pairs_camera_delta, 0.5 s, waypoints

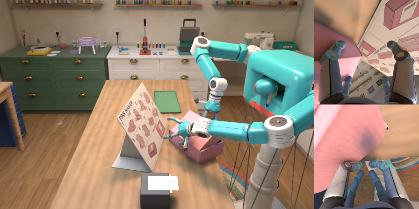R 272 99 1366, -18 94 29, 79 -4 62, 19, tips 0 -15 122, 17 0 123, 0 17 123, -17 0 123. L 88 131 1268, -53 15 84, -74 41 -54, 118, tips 0 66 123, 66 0 123, 0 -66 124, -66 0 123. Base. Camera 773, 1 -90 -43

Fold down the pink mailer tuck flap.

R: position x=-3 y=-8 z=-7 rotation rx=-1.9 ry=-1.4 rz=+2.7 grip=+6 thumb thumb_x=+0 thumb_y=-6 thumb_z=+3 index index_x=+1 index_y=+0 index_z=+0 middle middle_x=+0 middle_y=+1 middle_z=+0 ring ring_x=+0 ring_y=+0 ring_z=+0 | L: position x=+0 y=+3 z=+2 rotation rx=-0.1 ry=+0.0 rz=+0.0 grip=+1 index index_x=+0 index_y=+0 index_z=+0 middle middle_x=+0 middle_y=-1 middle_z=+0 ring ring_x=+0 ring_y=+0 ring_z=+0 | base forward=+1 left=+0 turn_left=+0.0
